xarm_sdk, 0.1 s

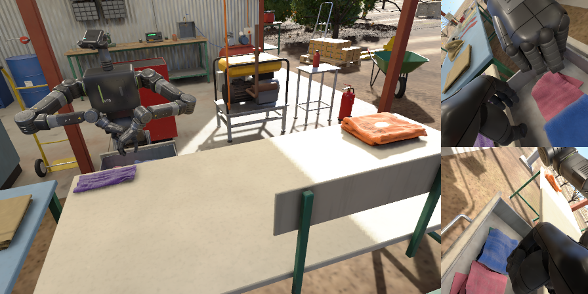R 334 21 848, 14 10 -98, 3 99 10, 0, tips 24 42 82, 18 46 124, 6 44 75, -10 41 66, -23 39 59. L 445 52 846, 7 -2 -100, 3 100 -1, 39, tips 15 -20 124, 21 -74 126, 4 -74 125, -12 -75 121, -28 -77 109. Base. Camera 1767 213 1516, -85 22 -48, 28 96 -6
right.set_servo_cartesian([333.8, 21.3, 847.8, 174.1, 8.1, 177.6])
right.set_gripper_position(0)
right.move_thumb(24.3, 42.0, 82.0)
right.move_index(17.5, 46.0, 123.9)
right.move_middle(6.3, 43.7, 74.7)
right.move_ring(-9.8, 40.6, 66.4)
right.move_little(-22.7, 39.2, 59.5)
left.set_servo_cartesian([445.5, 52.0, 846.4, -179.2, 3.8, 178.4])
left.set_gripper_position(348)
left.move_thumb(15.1, -19.5, 124.4)
left.move_index(21.1, -73.6, 125.7)
left.move_middle(4.0, -74.1, 125.4)
left.move_ring(-12.4, -74.7, 121.3)
left.move_little(-27.6, -76.6, 109.2)
base.move(0.0, 0.0, 0.0)

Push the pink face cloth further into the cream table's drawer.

right.set_servo_cartesian([323.7, -0.8, 834.8, 172.1, 4.4, 177.9])
right.move_thumb(23.3, 42.8, 80.5)
right.move_index(16.5, 47.7, 124.8)
right.move_middle(6.3, 43.7, 74.6)
right.move_ring(-9.8, 40.6, 66.3)
right.move_little(-22.6, 39.3, 59.4)
left.set_servo_cartesian([435.8, 18.1, 833.4, -179.2, 2.4, 178.4])
left.set_gripper_position(351)
left.move_thumb(15.3, -20.0, 124.5)
left.move_index(21.1, -74.3, 125.9)
left.move_middle(4.0, -73.7, 125.6)
left.move_ring(-12.4, -74.7, 121.2)
left.move_little(-27.5, -76.0, 109.1)
